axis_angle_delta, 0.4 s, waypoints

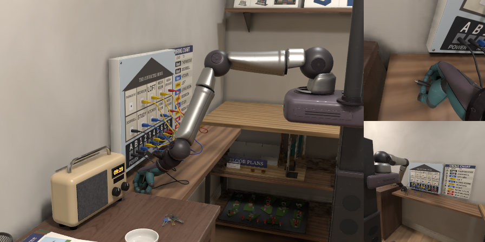R 638 260 -4, 20 33 -92, 86 -51 1, 5, tips 18 30 106, 19 56 108, 7 44 74, -10 40 66, -21 39 59. Base. Camera 32 1565 624, 31 -92 -24, -95 -32 1

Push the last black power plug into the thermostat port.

position: -0.1 0.1 -0.2; gripper: 0.0; thumb: 0.0 0.4 -0.1; index: 0.0 -0.4 -0.2; middle: 0.0 0.0 -0.2; ring: 0.0 0.0 -0.2; little: 0.0 0.0 -0.1
base: 0.0 0.0 0.0
